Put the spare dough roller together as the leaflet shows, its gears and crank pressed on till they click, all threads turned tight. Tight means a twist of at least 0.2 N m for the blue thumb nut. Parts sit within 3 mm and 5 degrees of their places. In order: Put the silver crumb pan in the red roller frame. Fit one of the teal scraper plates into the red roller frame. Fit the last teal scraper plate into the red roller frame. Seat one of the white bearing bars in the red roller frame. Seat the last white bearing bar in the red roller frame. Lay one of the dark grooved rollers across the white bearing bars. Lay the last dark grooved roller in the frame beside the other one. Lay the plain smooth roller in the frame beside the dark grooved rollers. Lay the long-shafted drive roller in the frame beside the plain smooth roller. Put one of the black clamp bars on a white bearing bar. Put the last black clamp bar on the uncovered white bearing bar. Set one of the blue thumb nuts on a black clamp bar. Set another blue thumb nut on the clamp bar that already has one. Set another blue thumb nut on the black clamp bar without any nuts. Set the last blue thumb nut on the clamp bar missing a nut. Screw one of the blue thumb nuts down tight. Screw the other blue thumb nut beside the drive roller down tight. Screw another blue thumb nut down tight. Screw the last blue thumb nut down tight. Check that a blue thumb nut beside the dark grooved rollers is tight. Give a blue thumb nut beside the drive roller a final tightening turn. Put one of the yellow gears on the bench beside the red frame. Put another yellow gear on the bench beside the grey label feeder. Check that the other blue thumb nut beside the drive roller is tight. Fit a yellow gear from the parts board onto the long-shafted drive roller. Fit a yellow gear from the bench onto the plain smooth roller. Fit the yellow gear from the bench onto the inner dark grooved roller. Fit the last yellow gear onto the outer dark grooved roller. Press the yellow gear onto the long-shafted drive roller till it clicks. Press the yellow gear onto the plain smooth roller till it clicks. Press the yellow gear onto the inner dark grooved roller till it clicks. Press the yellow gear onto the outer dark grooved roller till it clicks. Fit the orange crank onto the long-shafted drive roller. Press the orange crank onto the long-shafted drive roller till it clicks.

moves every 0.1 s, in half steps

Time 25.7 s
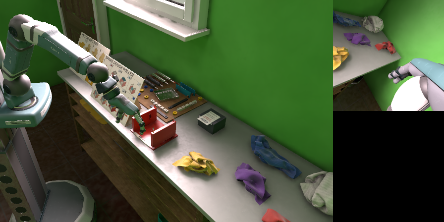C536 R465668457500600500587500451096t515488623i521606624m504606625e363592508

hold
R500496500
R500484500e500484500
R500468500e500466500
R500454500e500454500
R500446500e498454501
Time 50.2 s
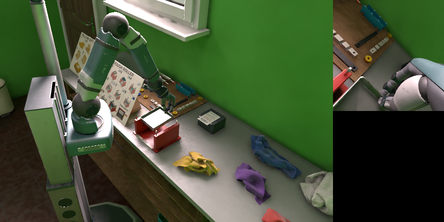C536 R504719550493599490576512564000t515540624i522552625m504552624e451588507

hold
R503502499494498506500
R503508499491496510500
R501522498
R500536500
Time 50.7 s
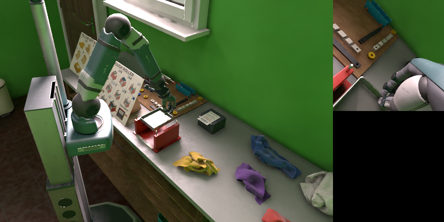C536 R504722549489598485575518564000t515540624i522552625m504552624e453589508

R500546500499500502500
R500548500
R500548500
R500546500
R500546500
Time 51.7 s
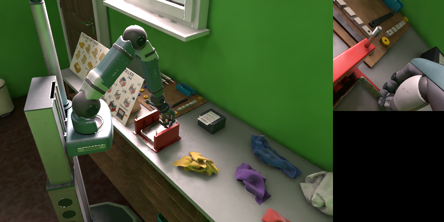C536 R504744549489598485575518564000t515540624i522552625m504552624e468604519

R500514500
hold
hold
R497498498
R493500496
R493500493
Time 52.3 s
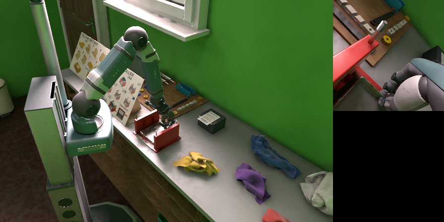C536 R503746549489598485575518564000t515540624i522552625m504552624e469605520

R494498494
hold
R498500499
hold
Rm501491495
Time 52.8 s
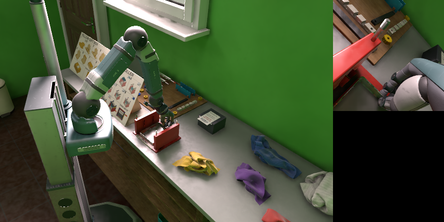C536 R503746548489598485575518564000t515540624i522552625m504552624e469605520

Rt502521491i498486493m501493496
Rt500507498i499495498m500498499
Rt500499500i500501500m500501500
Rt500497500i501503500m500503500
Rt500496500i501505500m500505500
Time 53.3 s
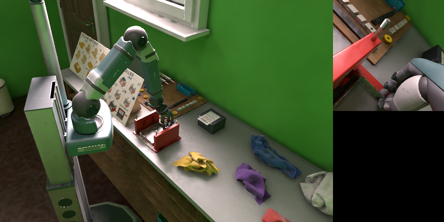C536 R503746548489598485575518564003t515537624i522555625m504555624e469605520

Rt500493500i500508500m500508500
Rm500507501
Rt500497500
hold
hold
R500502500
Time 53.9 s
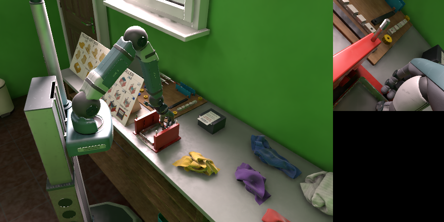C536 R503746548489598485575518564016t515531624i521562625m504562625e469605520

R503504499
hold
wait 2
Rt500505500i500497500m500495500
hold
Rm500495500
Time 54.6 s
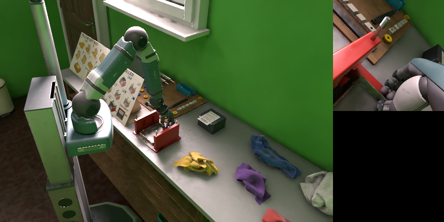C536 R503747548489598485575518564010t515535624i521560625m504559625e469605520

Rt500504500i500497500m500495500
Rt500504500i500497500m500495500
Rt500504500i500497500m500495500
Ri500496500m500496500
Rt500499500m500500499
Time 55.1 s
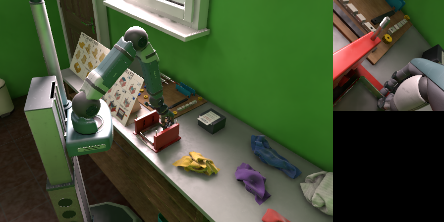C536 R503747548489598485575518564002t515538625i521556625m504553626e469605520

Ri500496500
Ri500496500
Rt500508498i499498499m500497499
Rt502520493i499491496m501493498
Rt503531486i498485492m501490496
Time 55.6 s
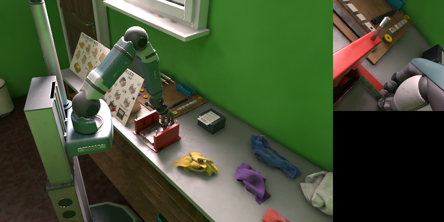C536 R503747548489598485575518564000t515538625i521553625m504553625e469605520

Rt504531484i498482490m501489494
R499496502i499481490
R497490501501500498500t504530485
R497488501t503530485i498482491
R498492499
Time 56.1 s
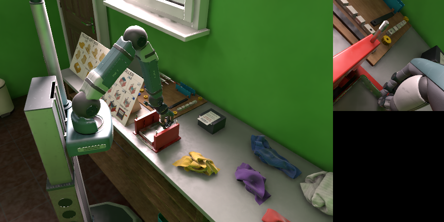C536 R503745548490598486575517564000t516540624i521552624m505552625e468604519

R500496500
hold
hold
R502500501501498496500
R506500502503494492500
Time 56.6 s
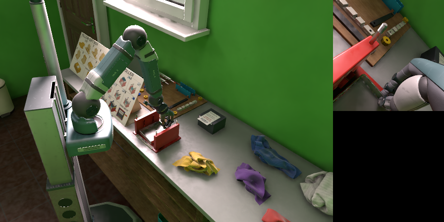C536 R503745548490598486575517564000t516540624i520553624m505552624e468604519

R506500502501492491500
R506500502501492491500
R503504502
R502510501501498496500
R502508501
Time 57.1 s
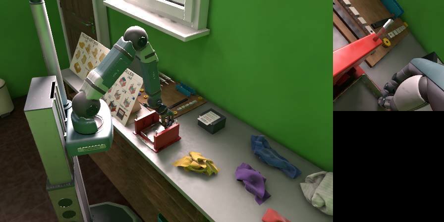C536 R504746549498599487572511568000t516540624i520553624m505552624e469605520

R500504500500500500500
hold
hold
R501500498t501523490i500486494m500492496
Rt500508497i500495498m500497499
Rt500499500i499501500m500501500
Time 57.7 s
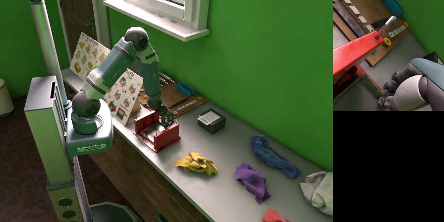C536 R504747549498599487572511568000t516540624i521553625m505552625e470606520

Rt500497500i499503500m500503500
Rt500496500i499505500m500505500
Rt500493500i500509500m500509500
Ri501506500
Rm499505500
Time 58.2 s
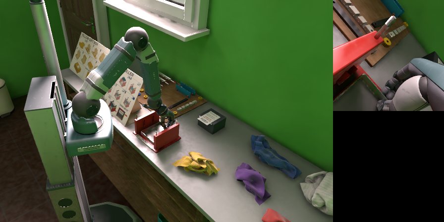C536 R504747549498599487572511568014t516533624i520561625m505561625e470606520

hold
Ri500500501
hold
Rt499500500
hold
R500496500
R500478500
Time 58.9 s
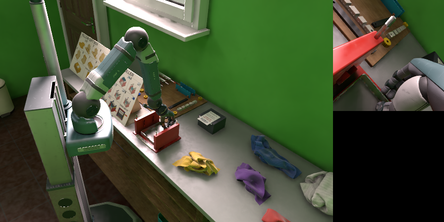C536 R504746549498599487572511568017t515531624i521562626m504562625e469606520

R504460505
R520458531503500499500
R536470561506502502500
R550484587508504503500
R553492596509504501500
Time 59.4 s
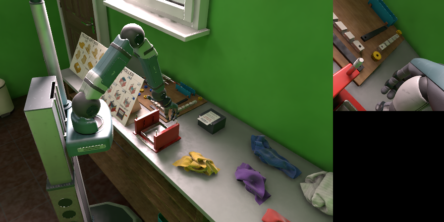C536 R511739560497599490573509568016t515531624i521562626m504562625e466603520

R553494601509504501500
R549494603509504501500
R543494604509502501500
R536494597509502501500
R527494578509502501500
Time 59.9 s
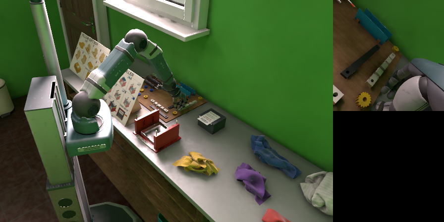C536 R523737586495600497574506567016t515531624i521562626m504562625e469612529

R520496557
R510498531
hold
hold
hold
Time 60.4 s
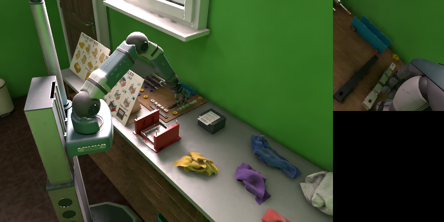C536 R526737594494600500575504566016t515531624i521562626m504562625e469615532

hold
Ri500501500
Rt500496501i500507501m500497498
Rt500483503i499521503m501486486
Rt500468501i496534500m501482469
Rt500463498i495535497m502486458
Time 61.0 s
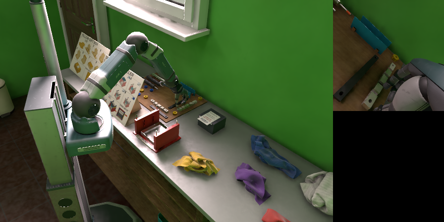C536 R526737594494600500575504566028t515521627i520576628m505553616e469615532

Rt501472496i496523495m501495469
Ri498511497m501499484
Rm500499494
Rm500500495
R501498506502502501500t500505501i500490502
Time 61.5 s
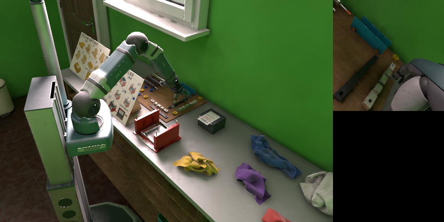C536 R526737594494600500575504566072t516488623i516606624m506543577e469615532

R508492524503502502500t500511502i500488502
R516486552504502501500t500515501i500487501
R524486586508502503500t499512500i499489500
R527490610509504504500t499510500i499489500
R528496623509504504500t500511500i500489500
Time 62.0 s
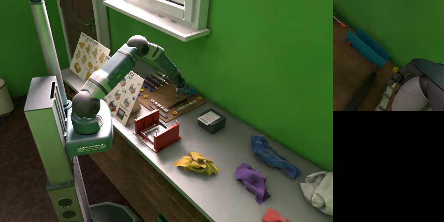C536 R530734610492600505576503565046t515505625i515587626m506543574e470623538

R524498625511502502500t500512500i500489500
R519498626511502502500t500510500i500489500
R515498621511502502500t500509500i500488500
R509500600508502503500t500509500i500487500
R506502574508502503500t500509500i500493500
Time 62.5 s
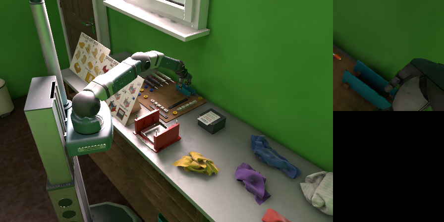C536 R535734640489599512577501564022t515520625i515569626m506543574e470649548

R502500540t500511500i500493500
R500500514t500502499i500495499
Rt500506498i501489497m500500498
Rt500502499i500497499m500501500
Rt501508498i501494498m500500499
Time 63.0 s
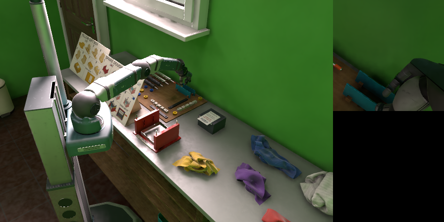C536 R535734646488598514578500563007t515529624i516558624m506543573e470657550

Rt501512497i501491497m500500497
Rt501513496i502489496
Rt499497502i499508502m500500502
Rm500500502
Rt499493503m500500502
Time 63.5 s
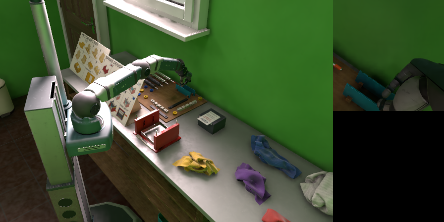C536 R535734646488598514578500563002t515535623i516559624m506543573e470656550

Rm500500501
R500502500
R497516498
R493534496
R496542495
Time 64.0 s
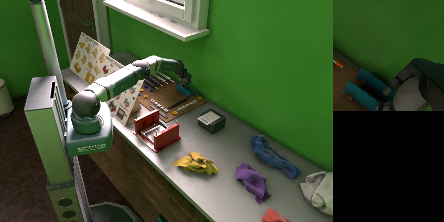C536 R534737645488598514578500563007t515531625i516562625m506544574e470658550

R499538497
R500522500
hold
R500500500501500498500
hold
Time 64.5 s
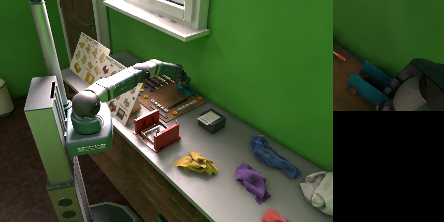C536 R534742645489598515578500563007t515531625i516562625m506544574e470661550

hold
R500498500t500506500i500497501
hold
Rt500506500i500495500
Rt500505500i500493500
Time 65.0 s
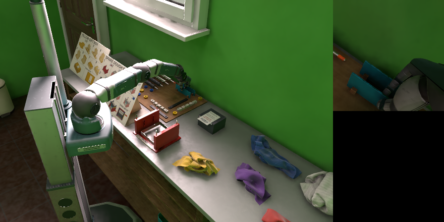C536 R534742645489598515578499563000t515537625i516559626m506544574e470661550

Rt500505500i501494500
Rt500505500i501493500
R500494500t500504498i501495498
R500474500t501507497i501491497m500500497
R499446497t501508497i501493497
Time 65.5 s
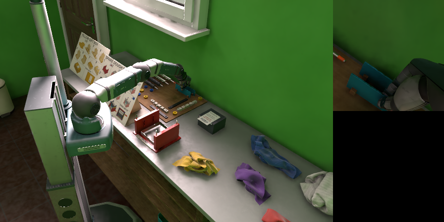C536 R534740645489598515578499563000t515538625i517552626m506544574e470659550

R497412491t501509497i501496498m500500497
R493392478500502500500m500500497
R483392450m500500497
R473406422499504502500
R466424400499506502500m500500497
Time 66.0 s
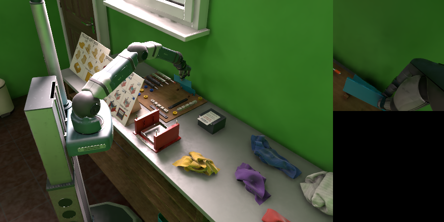C536 R531716636489598515579499562000t515538625i517551625m506544569e466629544

R461440389499506502500
R459452383499506502500m500500497
R463456380499508502500
R476460378499510502500
R496466374497514501500
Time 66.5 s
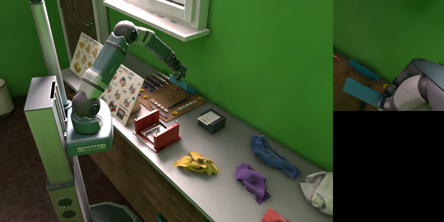C536 R522703606491598517583498556000t515538625i517551625m506544565e457600526

R522474375497518501500
R546480379499522502500
R567488386500524500500
R581496391498524499500
R586500391497524501500
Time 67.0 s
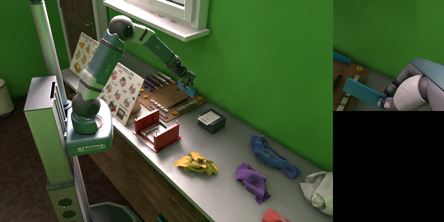C536 R533698577494598518592498539000t515538625i517551625m506544565e457592512

R586500391499526502500
R581500388500526500500t502510497i500498499m500501499
R576500385499526497500
R571500381499524497500
R566500378498524499500
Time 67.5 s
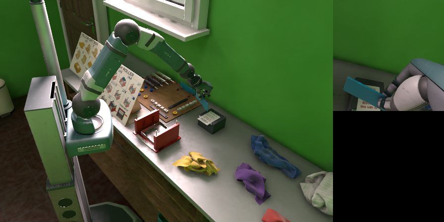C536 R551698552498598519598498520000t515538625i517551625m506545564e463593502

R558500375500526500500
R552500373500526500500
R547500370498524499500
R541500368498524499500
R535500367498524499500
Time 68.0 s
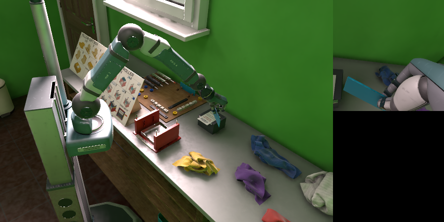C536 R565698521502598519600498498000t515538625i517551625m506545564e467593492

R527500366500526500500
R523500366500526500500
R517500364498524499500
R511500363498524499500
R505500364498524499500
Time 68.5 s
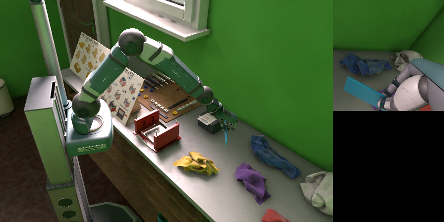C536 R571698484507598518596498474000t515538625i517551625m506545564e469594481

R498500364498524499500
R494500363498524499500
R487500366500524500500
R481502374500524500500
R481502396500520500500
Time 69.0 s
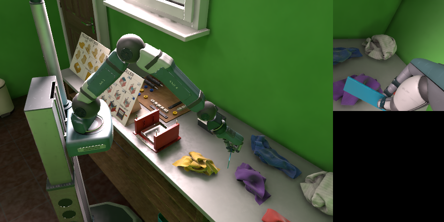C536 R569699451511598516589498454000t515538625i517551625m506545564e469595470

R485500422498514499500
R490500457
R495500482
hold
hold
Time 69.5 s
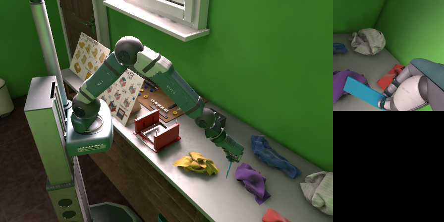C536 R567699441512598515586497448000t515538625i517551625m506545564e468595466

B500500501
B500500505
B500500512
B500500521
B500500530
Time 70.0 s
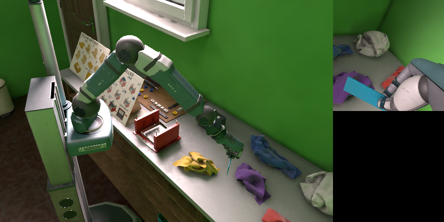C536 R569699447512598515588497452000t515538625i517551625m506545564e468595468

R499500502 B500500538
B500500546
R500498503 B500500553
B500500560
B500500566
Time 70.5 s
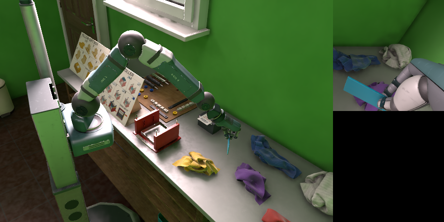C536 R572699475509598517594497466000t515538625i517551625m506545564e469595479

B500500572
B500500577
R498500501 B500500581
B500500584
B500500586
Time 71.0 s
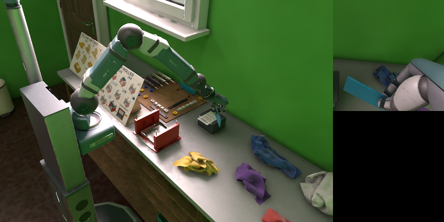C536 R565699526503598519600497497000t515538625i517551625m506545564e466595497

R501500502 B500500587
B500500587
B500500587
B500500586
B500500583
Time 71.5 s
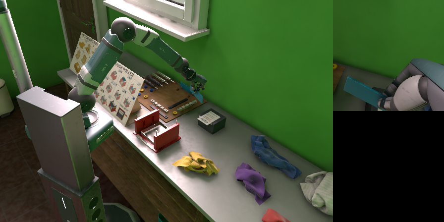C536 R543699573498598519596497528000t515538625i517551625m506545564e457595516

B500500579
B500500575
B500500570
R500500498 B500500565
B500500558
